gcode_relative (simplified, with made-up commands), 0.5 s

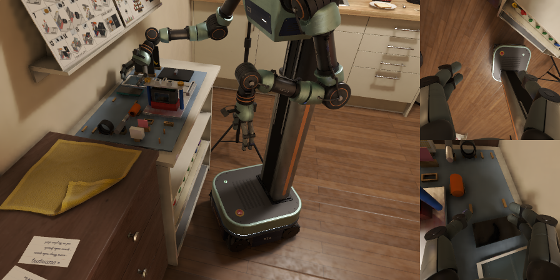R 593 -317 101, 57 49 -66, 76 -63 18, 64, tips 0 -41 146, 12 40 146, -12 40 147. L 252 251 126, 0 0 -100, 0 -100 0, 100, tips 0 60 146, 12 -58 147, -12 -58 147. Base. Camera 612 1016 789, -23 -74 -63, -96 28 2

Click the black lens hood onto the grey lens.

T1 G91 G1 X0.1 Y0.5 Z0.2 A0.0 B0.0 C0.0 S64.9
T2 G91 G1 X0.1 Y0.5 Z-0.2 A0.0 B0.0 C0.0 S100.4
M100 (base) -0.5 7.4 13.8
